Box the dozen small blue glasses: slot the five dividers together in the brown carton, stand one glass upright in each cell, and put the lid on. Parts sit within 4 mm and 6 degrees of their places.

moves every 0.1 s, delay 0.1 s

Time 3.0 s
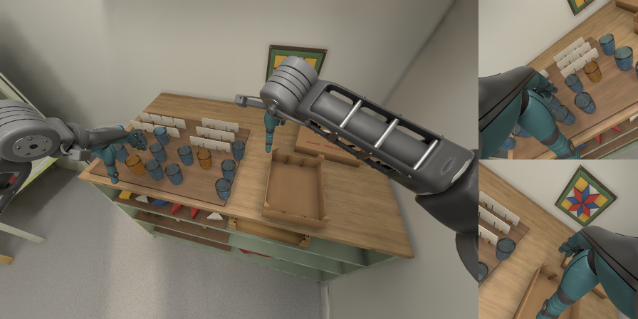C550 R523589350499600500524500597096t515488623i521606624m504606625r487607622e583556263 L425596331501600500476500403096t515512623i521394624m504394625r487393622e363597255

hold
R500498500 L500497500
R500491500e500491500 L500491500e500491500
R500482500e500482500 L500483500e500483500
R500475500e500476500 L500475500e500476500
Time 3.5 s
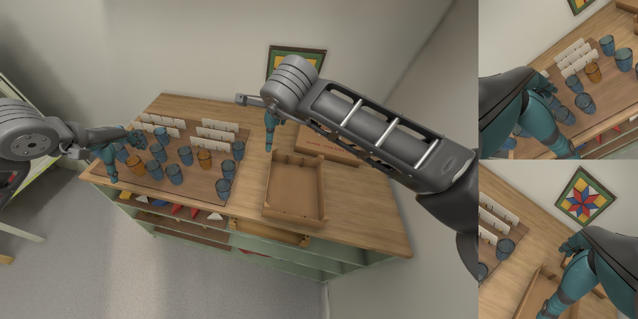C550 R523587350499600500524500597096t515488623i521606624m504606625r487607622e583555263 L425595331501600500476500403096t515512623i521394624m504394625r487393622e363596255

R500472500e499475500 L500472500e500474502
R500474500e499476500 L500474500e500475501
R500476500e499477500 L500476500e500476501
R500480500e500479500 L500480500e500479500
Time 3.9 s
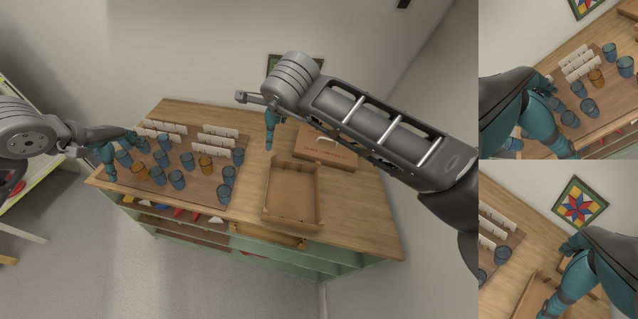C550 R522583346499600500525500597096t515488623i521606624m504606625r487607622e581550259 L423590328501600500476500403096t515512623i521394624m504394625r487393622e361591253

R500480500e500480500 L500480500e500480500
R500481500e500480500 L500482500e500481499
R500485500e501482500 L500485500e500483498
Re501489500 L500492500e500490498
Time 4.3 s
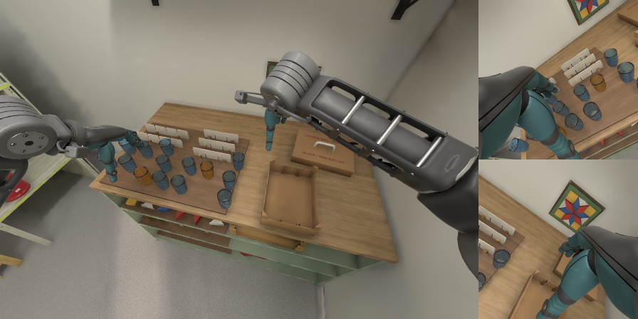C550 R524585351499600500524500597096t515488623i521606624m504606625r487607622e583554263 L426592332501600500476500403096t515512623i521394624m504394625r487393622e364594257

R500499500
hold
hold
hold
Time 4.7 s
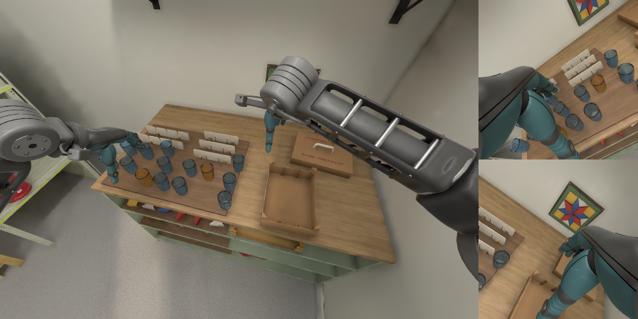C550 R523585349499600500523500597096t515488623i521606624m504606625r487607622e583552262 L424593329501600500477500403096t515512623i521394624m504394625r487393622e363593252

hold
L500500500 B504500499
B516500496
B532500491
B547500487
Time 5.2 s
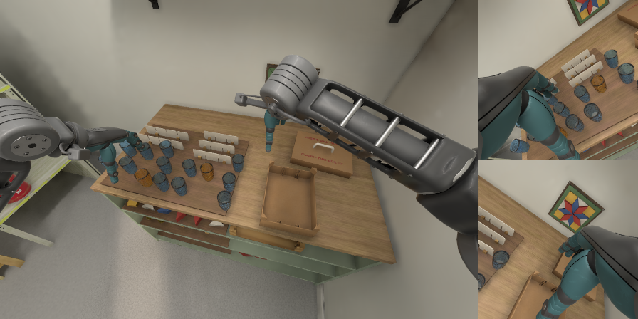C550 R524586351499600500524500597096t515488623i521606624m504606625r487607622e585552266 L425593332500600500477500403096t515512623i521394624m504394625r487393622e365593258

B556501485
B557502485
B550502487
B537501490
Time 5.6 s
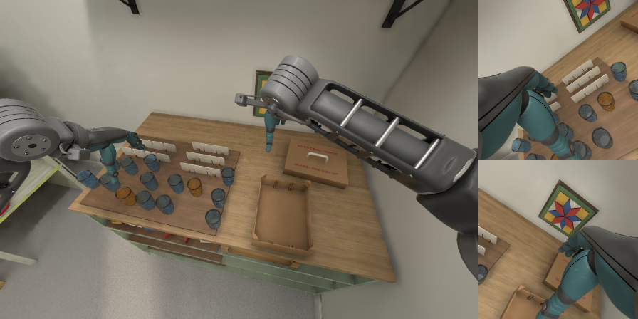C551 R523587350499600501524500597096t515488623i521606624m504606625r487607622e583554262 L425595331501600500476500403096t515512623i521394624m504394625r487393622e363595254

B520501495
hold
hold
hold
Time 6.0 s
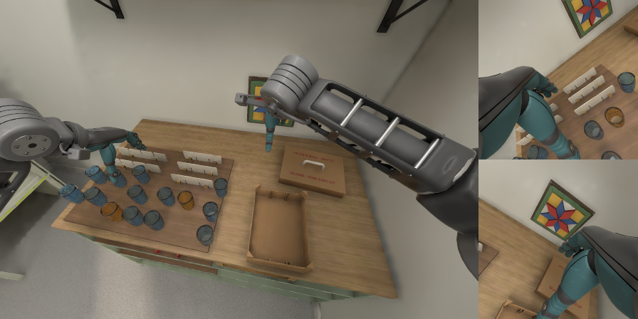C550 R524586350499600500524500597096t515488623i521606624m504606625r487607622e584554262 L426594330501600500477500403096t515512623i521394624m504394625r487393622e364595253

hold
hold
hold
hold
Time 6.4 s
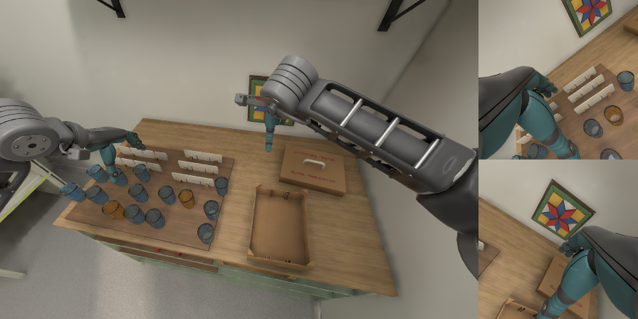C550 R524587349499600500524500597096t515488623i521606624m504606625r487607622e584554262 L426594330501600500477500403096t515512623i521394624m504394625r487393622e365595253

hold
hold
Rr500497501
Ri501500500m501500500r500476499
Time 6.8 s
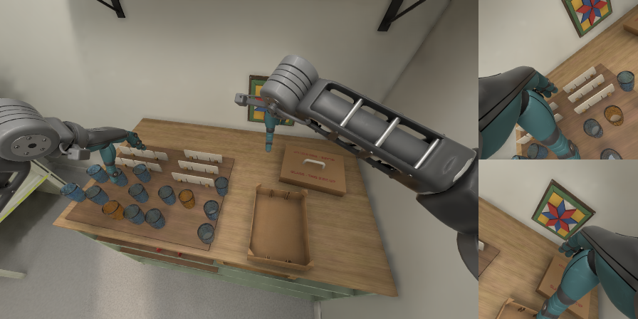C550 R525587349499600500524500597096t515488623i521606624m504606625r487606622e584554262 L426594330501600500477500403096t515512623i521394624m504394625r487393622e365595253

Ri502500500m502500500r501442481
Ri502500500r502441455
Rr503463450
hold
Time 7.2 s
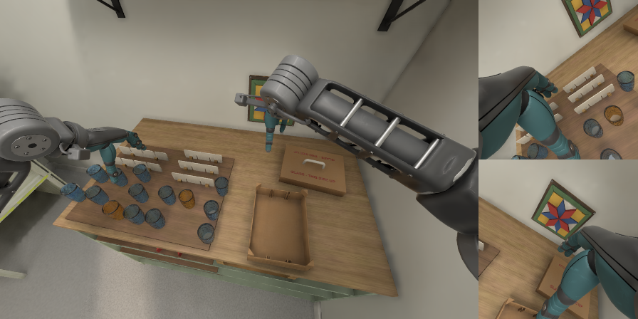C550 R525587349499600500524500597096t515488623i523606624m506606625r489541581e584554262 L426594330501600500477500403096t515512623i521394624m504394625r487393622e365595253

hold
Rr500500494
hold
Lr500504501
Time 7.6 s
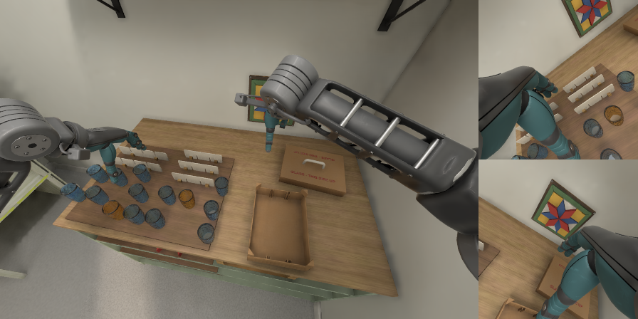C550 R525587349499600500524500597096t515488623i523606624m506606625r490540568e584554262 L426594330501600500477500403096t515512623i521394624m504394625r487393622e365595253

Li501500500m501500500r500524499
Li502500500m502500500r501558481
Li502500500r502559455
Lr503537450
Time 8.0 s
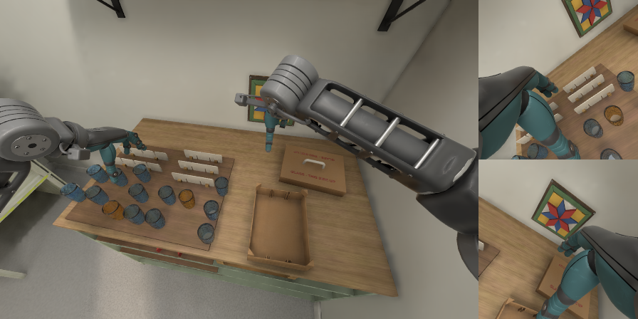C550 R525587349499600500524500597096t515488623i523606624m506606625r490540566e584554262 L426594330501600500477500403096t515512623i523395624m506394625r488450602e365595253

hold
hold
Lr500500494
R501501501500501501500t500508501i500489501m500492500 L498500503t500492501i500511501m500508500
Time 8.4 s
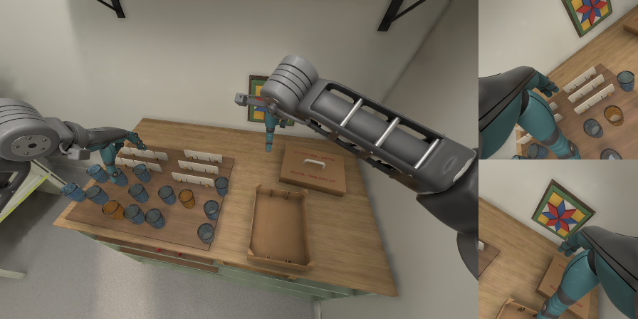C550 R525587349499600500524500597096t515488623i523606624m506606625r490540566e584554262 L426594330501600500477500403096t515512623i523394624m506394625r490460569e365595253

R503502505498503506500t500512501i500485501m500488500 L490500513t500488501i500515501m500512500
R506505510496506512500t500513501i501487500m500488500 L481500525t500487501i501513500m500512500
R509507515495510518500t500512500i501489500m500488500 L472501537501500500500t500488500i501511500m500512500
R512510519494513524500t500513500i500488500m500488500 L467503545t500487500i500512500m500512500
